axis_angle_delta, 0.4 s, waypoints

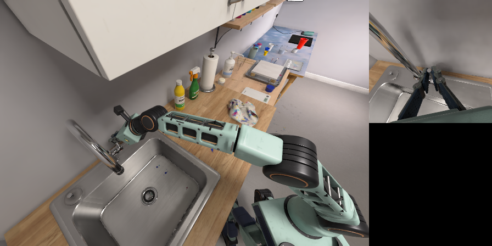R 393 759 140, 24 74 -63, 95 -32 -1, 11. Camera 61 497 612, 62 -8 -78, -13 -99 0

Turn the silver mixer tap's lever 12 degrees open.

position: -1.0 -0.9 -0.2; rotation: 0.69 -0.72 0.04 4.7; gripper: 0.6
